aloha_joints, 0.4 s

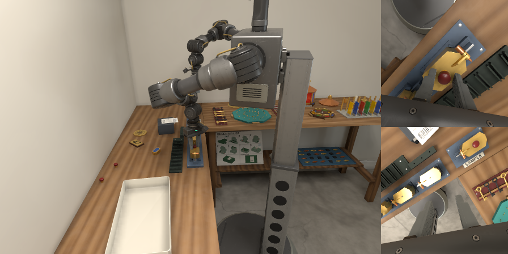R joints 105 50 -118 121 -71 0 -21, 440 -341 283, 0 0 -100, -1 -100 0, 40. L joints 69 -3 -111 96 -72 -23 150, 352 -2 84, 0 0 -100, 63 78 0, 31. Torso joints 902. Base. Camera -39 1091 762, 32 -84 -43, -94 -33 -4
[1.198, -0.054, -1.940, 1.673, -1.264, -0.407, 2.624, 0.28, 1.839, 0.874, -2.060, 2.105, -1.242, 0.005, -0.373, 0.36, 0.902, 0.000, 0.000, 0.000]

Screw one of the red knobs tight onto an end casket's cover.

[1.215, -0.060, -1.962, 1.677, -1.242, -0.393, 2.774, 0.16, 1.840, 0.874, -2.059, 2.106, -1.244, 0.006, -0.372, 0.36, 0.902, 0.000, 0.000, 0.000]
